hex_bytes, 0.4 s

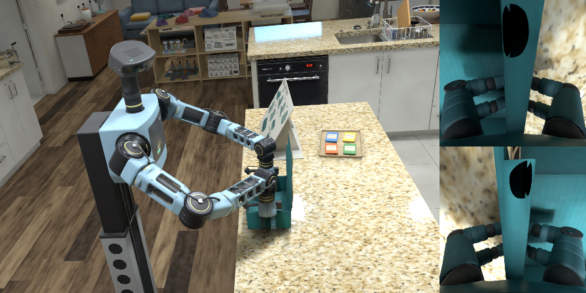R 77 1042 1289, 0 100 0, 7 0 100, 2, tips 19 -8 107, 19 10 107, -19 10 107, -19 -8 108. L 99 1044 1529, 0 100 1, 7 -1 100, 2, tips 19 10 108, 19 -9 106, -19 -9 107, -19 10 108. Base. Camera 1969, -5 46 88, 99 10 0

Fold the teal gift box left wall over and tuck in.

7B4810865800800800FFF8007FA8118008007F38008007F38007F38107C97FA8657F780B7F5FFF800800800800800800800800800800800800800800800
